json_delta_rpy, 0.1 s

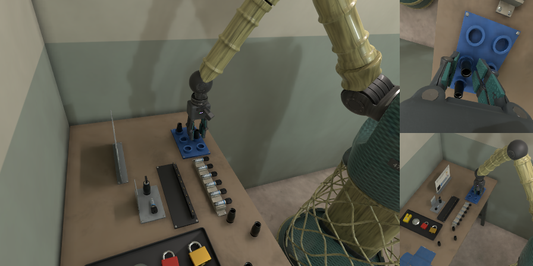R 548 -592 45, 0 0 -100, 96 -28 0, 41. Base. Camera 1059 39 676, -51 -60 -61, -80 59 9

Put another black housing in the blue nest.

{"arm": {"position": {"x": -0.1, "y": 1.0, "z": 6.1}}}
